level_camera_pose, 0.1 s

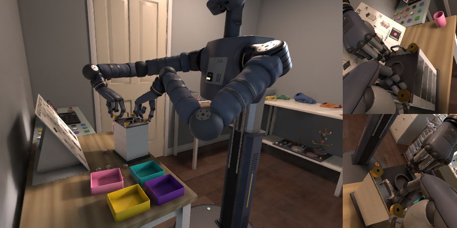R -252 244 849, 0 100 -1, 96 -1 -27, 21, tips 16 29 124, 23 64 125, 6 65 124, -10 40 66, -21 39 59. L -109 244 815, 0 100 0, 96 0 -26, 20, tips 14 -29 124, 24 -65 125, 6 -63 125, -10 -40 66, -22 -39 59. Base. Camera 437, 1 26 97, 100 -3 0
R437561462500600499596499473021t500500500i500500500m500500500r500500500l500500500 L473561454500600500596500474020t500500500i500500500m500500500r500500500l500500500 B500500500

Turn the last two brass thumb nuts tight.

R437561462500600500581500442004t500510497i500497499m500497499r500500498l501501497 L473561454500600500581499441003t502489496i499504498m500503499r500500497l501499497
